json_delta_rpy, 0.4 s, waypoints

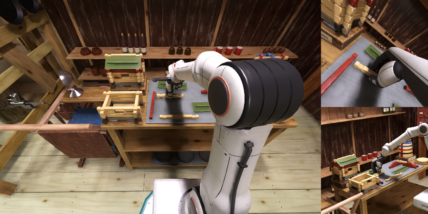R 670 87 38, -1 0 -100, 100 -1 -1, 13, tips 21 50 176, 34 84 178, 9 84 178, -14 58 81, -31 58 73. Base. Camera 21 156 634, 67 -1 -74, -1 -100 0

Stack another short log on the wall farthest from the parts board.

{"arm": {"position": {"x": -8.4, "y": 14.4, "z": 72.1}, "rotation": {"roll": 0.2, "pitch": -0.1, "yaw": 0.3}, "grip": 0.00, "thumb": {"thumb_x": 1.9, "thumb_y": 18.1, "thumb_z": -6.0}, "index": {"index_x": -2.1, "index_y": -8.1, "index_z": -2.8}, "middle": {"middle_x": -0.5, "middle_y": -9.6, "middle_z": -3.9}, "ring": {"ring_x": 0.1, "ring_y": 2.0, "ring_z": -0.8}, "little": {"little_x": 0.5, "little_y": 0.0, "little_z": -0.2}}, "base": {"forward": 0.2, "left": -0.3, "turn_left": 0.0}}
